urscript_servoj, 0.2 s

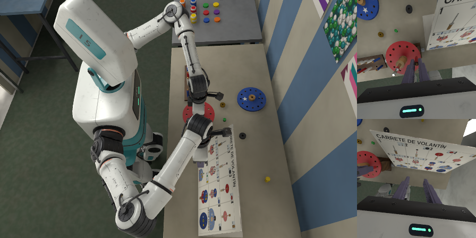R joints 134 55 -112 114 -62 94 60, 379 -249 315, 0 0 -100, -8 -100 0, 48. L joints 118 8 -111 98 117 -72 75, 390 -15 210, 0 1 -100, -9 -100 -1, 13. Torso joints 371. Base. Camera 358 -588 1226, -5 49 -87, 100 -4 -8
servoj([2.3309, 0.9612, -1.9510, 1.9958, -1.0902, 1.6418, 1.0474]) # right
rq_move(159) # right
servoj([2.0658, 0.1320, -1.9397, 1.7114, 2.0428, -1.2490, 1.3165]) # left
rq_move(229) # left
set_torso([0.371])
set_base([0.000, 0.000, 0.0000])

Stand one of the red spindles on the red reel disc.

servoj([2.0623, 0.1335, -1.9432, 1.7191, 2.0358, -1.2416, 1.3216]) # left
rq_move(239) # left
set_base([0.000, 0.000, 0.0004])
